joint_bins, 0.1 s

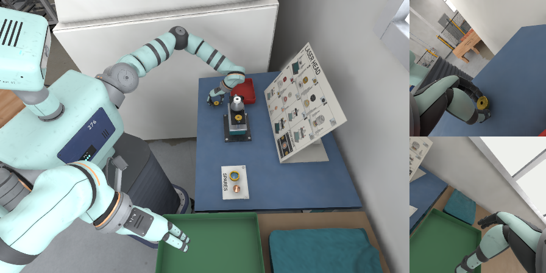R joints 118 71 -77 117 -126 99 -136, 480 -138 351, 0 0 -100, 100 0 0, 81, tips 13 -10 103, 18 89 104, 3 90 105. L joints 36 90 -57 85 -106 114 -14, 302 517 16, 0 0 -100, 91 41 0, 27, tips 13 -19 105, 18 -60 105, 3 -58 105. Torso joints 226. Base. Camera 636 -160 801, -32 48 -82, 91 41 -11

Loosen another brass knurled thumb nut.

128 128 128 128 128 128 128 255 128 128 128 128 128 128 128 128 128 133 132 127 133 124 135 122 159 128 133 128 128 123 128 128 123 128 128 128 128 128
